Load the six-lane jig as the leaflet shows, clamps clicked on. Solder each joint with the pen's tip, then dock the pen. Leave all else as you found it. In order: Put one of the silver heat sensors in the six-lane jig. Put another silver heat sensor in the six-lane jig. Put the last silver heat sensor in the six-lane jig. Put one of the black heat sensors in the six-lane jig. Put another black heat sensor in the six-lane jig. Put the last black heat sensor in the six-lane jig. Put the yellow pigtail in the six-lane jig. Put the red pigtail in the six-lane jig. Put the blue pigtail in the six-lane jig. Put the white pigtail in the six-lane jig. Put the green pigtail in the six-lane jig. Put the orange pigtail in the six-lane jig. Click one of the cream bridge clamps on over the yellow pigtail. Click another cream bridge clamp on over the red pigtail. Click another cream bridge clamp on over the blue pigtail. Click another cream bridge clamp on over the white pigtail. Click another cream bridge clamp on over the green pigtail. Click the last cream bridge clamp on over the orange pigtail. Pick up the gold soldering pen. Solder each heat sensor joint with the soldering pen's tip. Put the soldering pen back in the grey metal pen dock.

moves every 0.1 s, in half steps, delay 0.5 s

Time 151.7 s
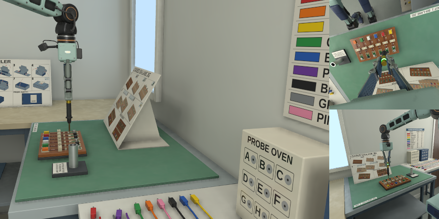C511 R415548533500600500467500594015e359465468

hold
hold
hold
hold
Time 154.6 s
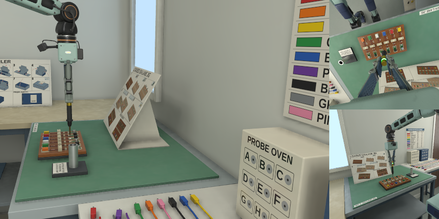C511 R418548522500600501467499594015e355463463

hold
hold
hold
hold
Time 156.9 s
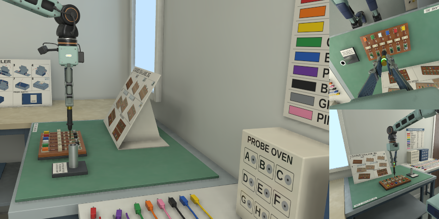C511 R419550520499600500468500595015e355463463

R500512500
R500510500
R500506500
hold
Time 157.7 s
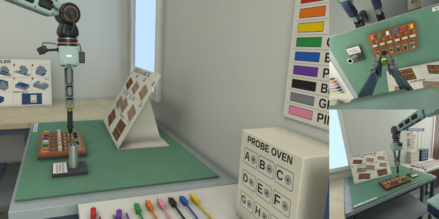C511 R422550510499600500467500594015e353462460

hold
hold
hold
hold
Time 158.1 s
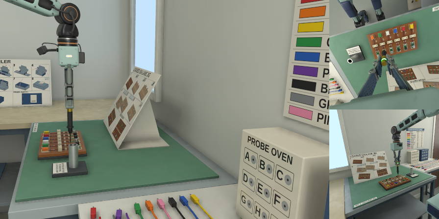C511 R422550510499600500467500594015e353462460

hold
hold
hold
hold
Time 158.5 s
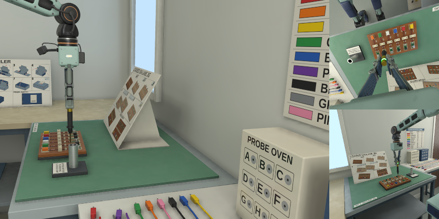C511 R422550510499600500467500594015e353462460

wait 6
R502492498
R505482490
R512484463
R519494440
R515506453502502498500
R506514483
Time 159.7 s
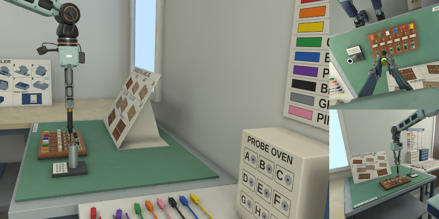C511 R422550510499600500467500594015e353462460

R500514498498500500500
R500510502
hold
R500502500
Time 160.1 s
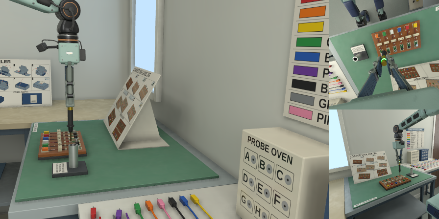C511 R425548503499600500467499594015e352462458

hold
hold
hold
hold
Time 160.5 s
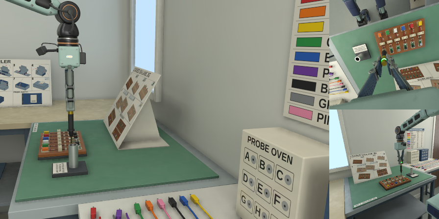C511 R426550501500600501468499595015e351462458

hold
hold
hold
hold
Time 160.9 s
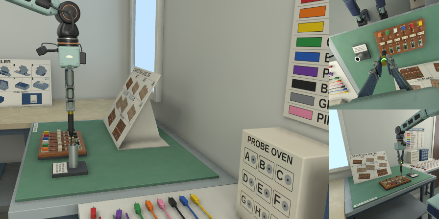C511 R426550501500600501468499595015e351462458

hold
hold
hold
hold
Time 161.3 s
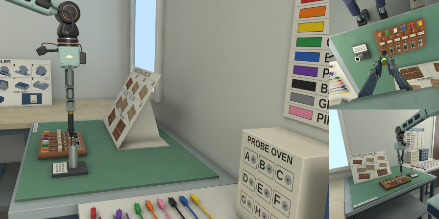C511 R426550501500600501468499595015e351462458

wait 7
R500476498
R503448490
R512430463
R521432436
R526448414
R529468405
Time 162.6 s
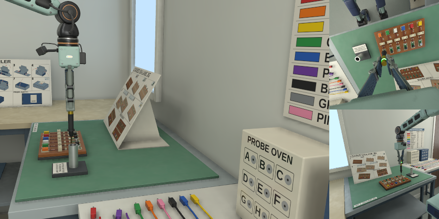C511 R426550501500600501468499595015e351462458

R530482409
R525490420
R518502442
R512512461498500500500
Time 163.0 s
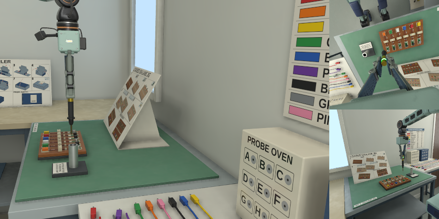C511 R428539496500600501468499595015e349461456

R506512483
hold
hold
hold
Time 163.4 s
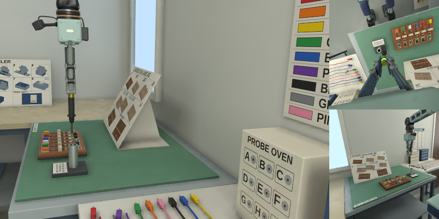C511 R435532474500600502467498595015e349461454

R500514500
R500532500
R500548500
R500556500
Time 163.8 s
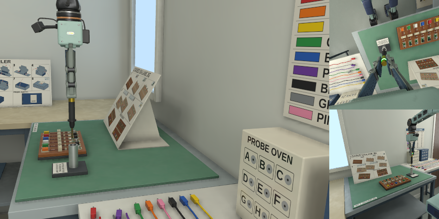C511 R436534469500600501467499595015e350461453

R500554500
R500546500
R500534500
R500522500
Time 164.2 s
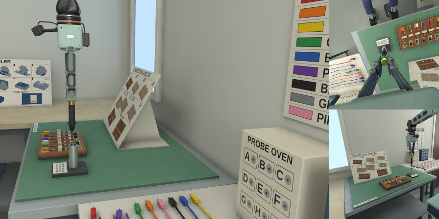C511 R436538469500600501467499595015e350461453

R500510500
hold
hold
R500500500
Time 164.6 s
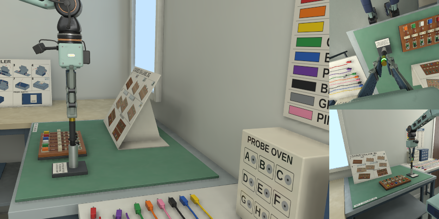C511 R436548469499600501468499595015e352462453

hold
hold
hold
R500500500500500500524
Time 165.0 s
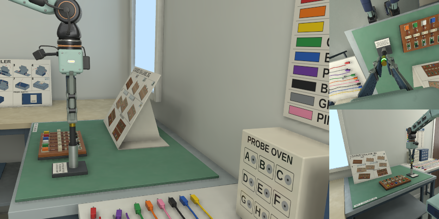C511 R436552469500600501468499595015e352462453

hold
hold
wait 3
R500488500
R500458500
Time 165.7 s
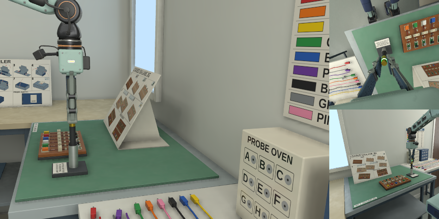C511 R436552469500600501468499595024e352462453

R492430497
R473412491
R455416485
R446440482
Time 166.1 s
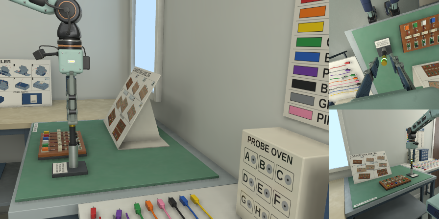C511 R436552469500600501468499595039e352462453

R451470485
R471490491
hold
hold
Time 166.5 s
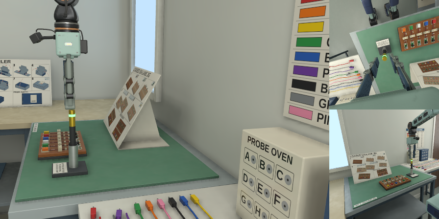C511 R434538468500600501467499595039e348461453

hold
hold
hold
hold
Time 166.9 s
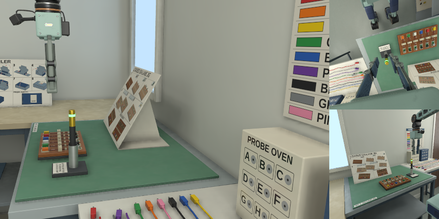C511 R424530465501600501467499595039e337460452

hold
hold
hold
hold
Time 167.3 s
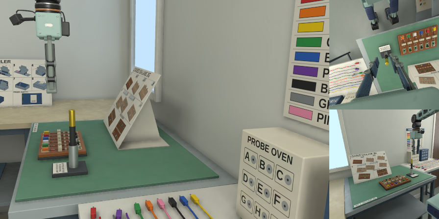C511 R425530465500600501467499595039e338460452

hold
hold
hold
hold
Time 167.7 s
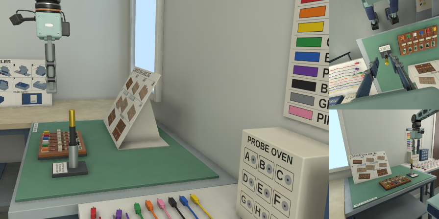C511 R425530465500600501467499595039e338460452

hold
hold
hold
hold
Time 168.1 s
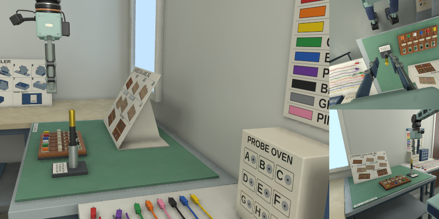C511 R425530465500600501467499595039e338460452

done
